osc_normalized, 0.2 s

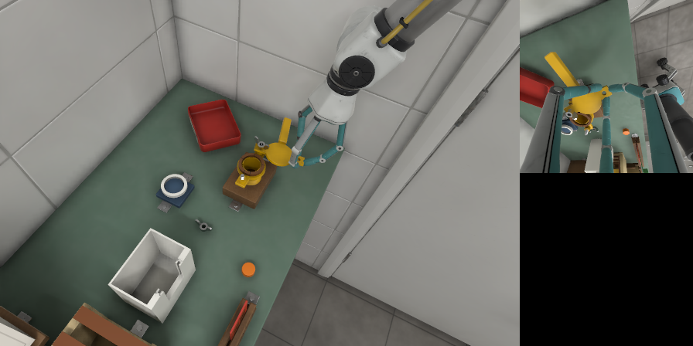R 125 -648 73, 17 10 -98, -39 92 2, 17, tips 0 -16 199, 10 6 198, -15 9 199. Base. Camera 220 -203 674, -1 -55 -83, -99 -9 8

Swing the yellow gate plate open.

[0.000, 0.000, 0.000, 0.000, 0.000, 0.000, 0.95, 0.000, -0.075, 0.022, 0.074, 0.035, 0.028, -0.080, 0.084, 0.038, 0.000, 0.000, 0.000]
